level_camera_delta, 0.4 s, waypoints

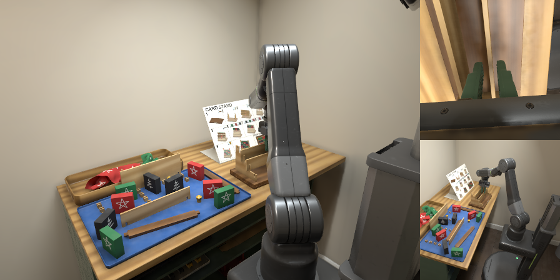R 258 491 1125, 0 100 0, 55 0 -84, 18. Base. Camera 618, -1 36 93, 100 2 0

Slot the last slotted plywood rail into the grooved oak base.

R420451452500499500500 B500500500
